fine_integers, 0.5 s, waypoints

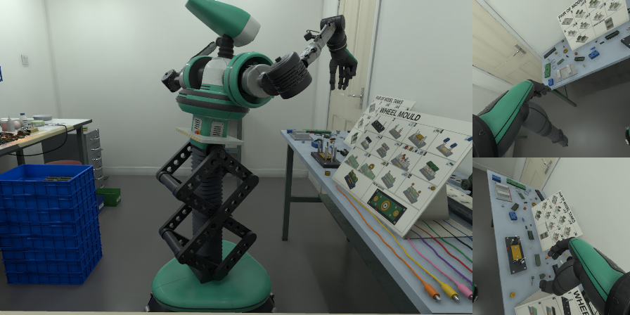R 333 -349 1124, 1 0 -100, 97 26 1, 55, tips 15 12 125, 23 81 125, 7 82 126, -10 40 66, -21 39 59. L 334 346 1128, 1 0 -100, -97 26 -1, 96, tips 15 12 123, 21 -106 124, 4 -106 125, -13 -107 122, -28 -104 102. Base. Camera -579 -1167 1164, 49 83 -26, 86 -51 2
33261,-34934,112437,19119,24890,95,5460,1490,1180,12457,2334,8110,12544,679,8170,12562,-1024,4023,6602,-2122,3925,5941,33413,34600,112811,-19081,24850,-93,9600,1508,1200,12308,2107,-10567,12423,399,-10622,12529,-1253,-10688,12155,-2814,-10439,10221,0,0,0

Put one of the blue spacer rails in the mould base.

33488,-34556,112487,19115,24887,26,5459,1496,1185,12458,2331,8106,12547,676,8173,12558,-1032,4026,6579,-2087,3930,5943,33678,34988,112587,-19112,24891,-104,9600,1508,1199,12309,2107,-10568,12423,399,-10622,12529,-1253,-10688,12155,-2814,-10439,10221,-52,-121,59
